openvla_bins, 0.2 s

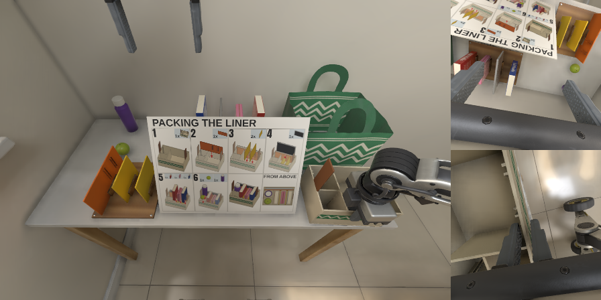R 340 168 496, 17 64 75, -5 76 -64, 15. L -110 -190 335, 0 64 77, -100 0 0, 110. Base. Head 0 50. Camera 577, 0 -64 -77

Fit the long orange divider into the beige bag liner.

128 112 109 128 128 128 34 118 135 135 124 109 105 162 128 128 128 128 128
